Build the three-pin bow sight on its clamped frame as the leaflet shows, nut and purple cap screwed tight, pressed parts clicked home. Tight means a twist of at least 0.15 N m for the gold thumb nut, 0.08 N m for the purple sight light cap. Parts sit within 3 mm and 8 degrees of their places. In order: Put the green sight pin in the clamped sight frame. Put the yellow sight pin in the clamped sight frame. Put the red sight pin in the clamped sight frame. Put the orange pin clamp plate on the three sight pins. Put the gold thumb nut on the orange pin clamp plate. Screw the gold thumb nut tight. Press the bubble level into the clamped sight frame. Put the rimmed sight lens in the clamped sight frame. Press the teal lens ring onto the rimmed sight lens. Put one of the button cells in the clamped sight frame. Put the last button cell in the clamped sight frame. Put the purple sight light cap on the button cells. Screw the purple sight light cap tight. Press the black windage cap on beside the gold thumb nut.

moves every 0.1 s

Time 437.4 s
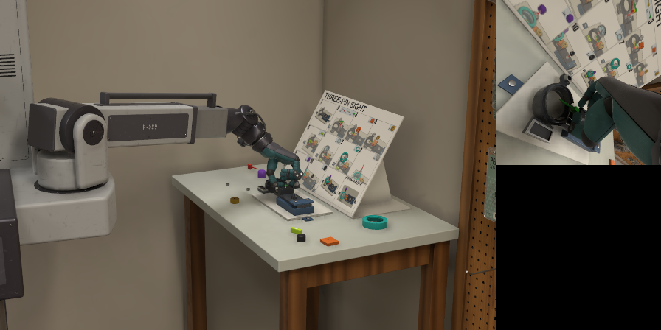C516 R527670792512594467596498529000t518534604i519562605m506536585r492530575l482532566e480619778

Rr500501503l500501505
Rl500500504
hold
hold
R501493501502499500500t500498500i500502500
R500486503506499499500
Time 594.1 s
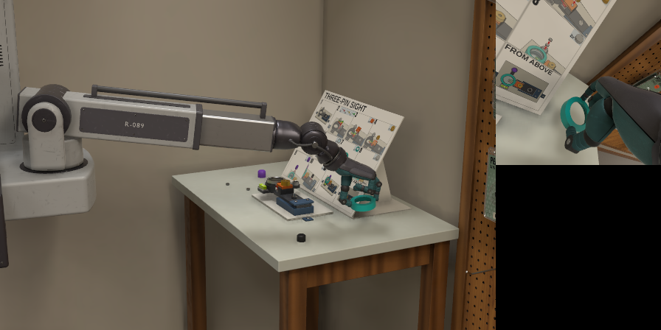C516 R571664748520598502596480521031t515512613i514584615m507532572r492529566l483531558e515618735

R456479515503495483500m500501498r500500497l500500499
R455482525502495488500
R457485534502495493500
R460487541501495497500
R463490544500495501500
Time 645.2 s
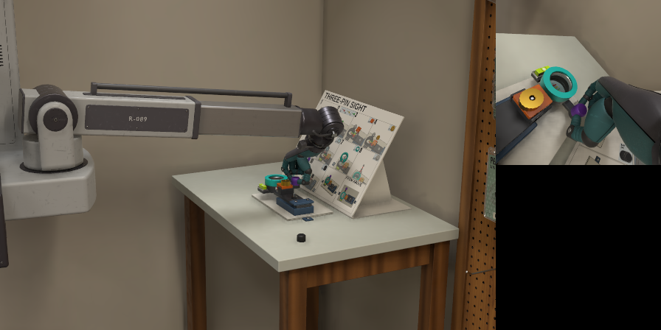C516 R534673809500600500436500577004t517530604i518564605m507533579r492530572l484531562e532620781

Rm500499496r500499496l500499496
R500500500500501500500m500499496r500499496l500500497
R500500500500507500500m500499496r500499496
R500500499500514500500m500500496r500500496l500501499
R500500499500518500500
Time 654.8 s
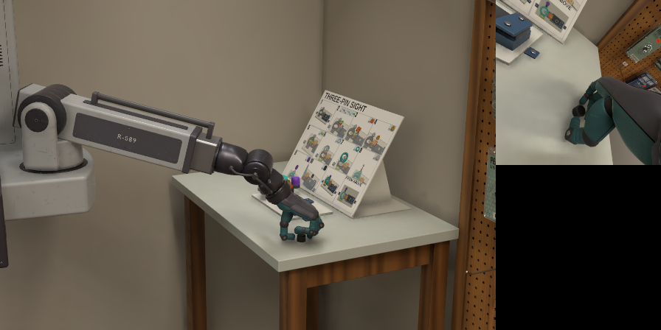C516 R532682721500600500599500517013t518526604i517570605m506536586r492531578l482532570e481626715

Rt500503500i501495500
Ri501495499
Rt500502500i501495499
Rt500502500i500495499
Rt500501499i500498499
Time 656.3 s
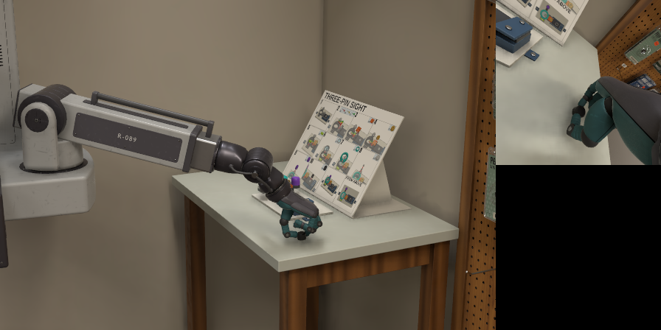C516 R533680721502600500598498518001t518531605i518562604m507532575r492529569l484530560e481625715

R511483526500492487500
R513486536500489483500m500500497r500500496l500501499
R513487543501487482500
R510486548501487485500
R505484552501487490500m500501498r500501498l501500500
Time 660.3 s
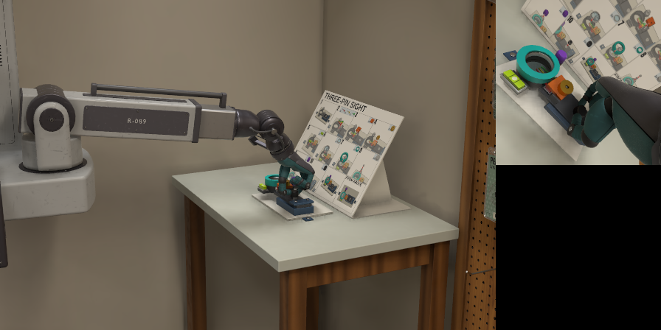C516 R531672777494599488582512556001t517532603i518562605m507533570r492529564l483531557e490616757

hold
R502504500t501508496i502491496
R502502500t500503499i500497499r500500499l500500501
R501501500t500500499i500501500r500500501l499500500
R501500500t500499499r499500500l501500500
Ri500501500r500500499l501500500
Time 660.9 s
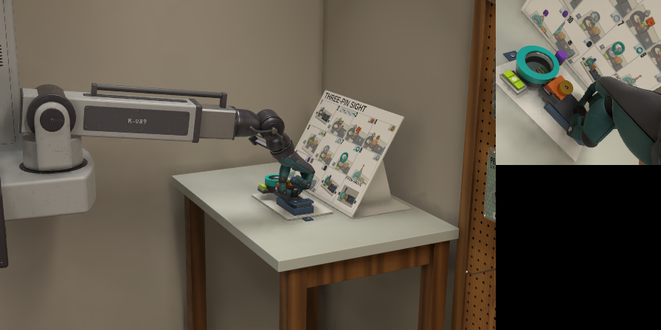C516 R531671777494599488582512556002t518531604i518564605m507533570r492529565l483531557e490616757

Rt500499500r500500499
R501497500t499497501i499503501
R501494500t499493501i499508500m500500505r500500503l500500502
R501492499t499492501m499501510r500499505l500500508
R501492499t500496500i500504500m499502511r499502509l500500507
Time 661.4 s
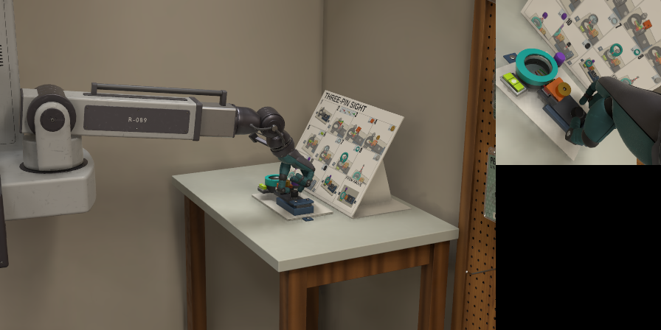C516 R531669777494599488582512556013t517524605i517571605m507533575r492528568l483531559e490614757

R501495500t500500499m499503510l499501509
Rm500502507r500501504
Rr500501503l500501505
Rm500501503r500501503l500501504
hold
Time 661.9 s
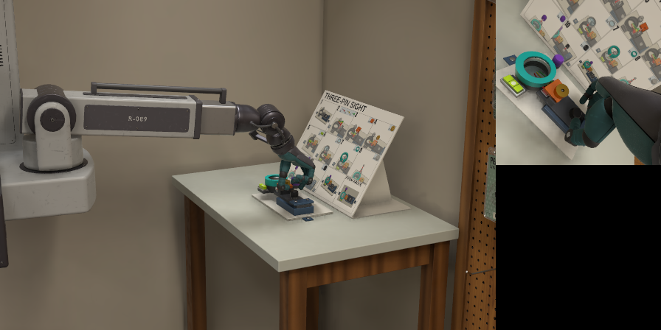C516 R531668777494599488582512556015t517524604i517572606m506536586r492531577l482532568e490613757

Rl500501502
R501498499t500498501i499502500
R501490498500499499500t500495502i499505500
R502482496502499496500t499492503i499508501
R506478490506499489500t498490506i498510506
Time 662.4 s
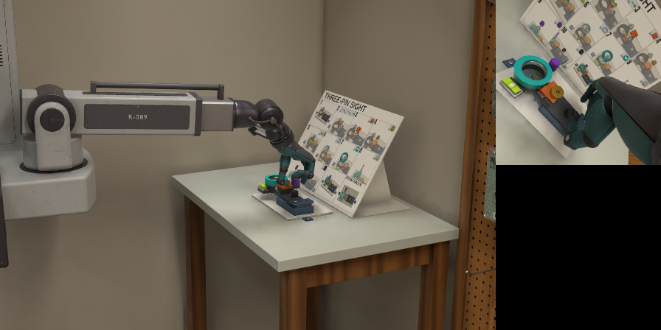C516 R532663776499600490582507557024t516518606i516578606m506536587r491531578l482532570e489610755

R509476483510498482500t498489510i498511510
R512476477511498479500t499490512i499510513
R513477473510498480500t499490511i500509510
R515475470507499485500t502490506i501508504
R516472467504500490500t503489503i501509499
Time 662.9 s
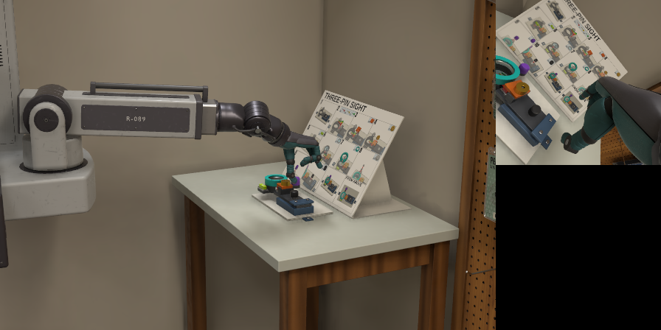C516 R538650764529596506577474558047t515503621i515593621m506536587r491531578l482532570e480608739

R516470466501501495500t502488501i500510497
R515469466498501498500t501490500
R513470467498501499500t498495500i500504499
R510473470499502499500
R508481477
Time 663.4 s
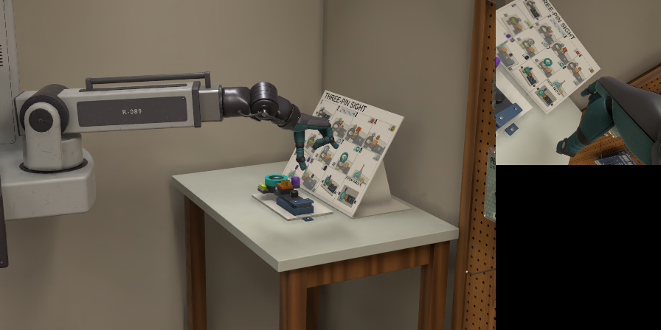C516 R545633745534594504577470556064t516490622i515603619m506536587r491531578l482532570e484596725

R506488485t499500500i500501500
R503495493
hold
R501500500
hold
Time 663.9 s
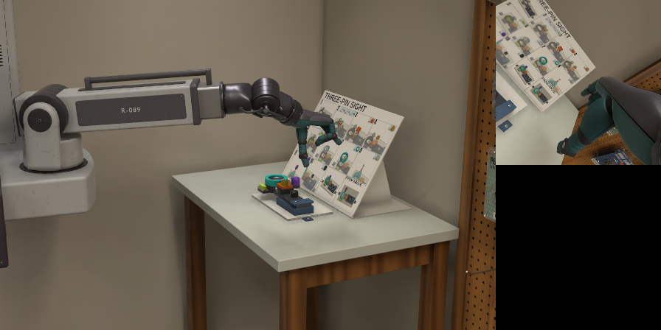C516 R546630743534594504577470556064t515490622i515603619m506536587r491531578l482532570e485593722

hold
hold
hold
hold
hold
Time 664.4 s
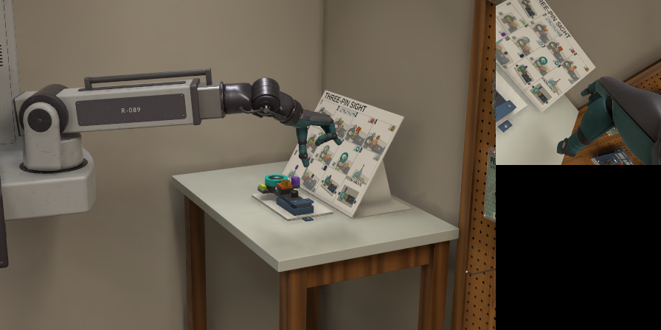C516 R546630743534594504577470556064t515490622i515603619m506536587r491531578l482532570e485593722

done
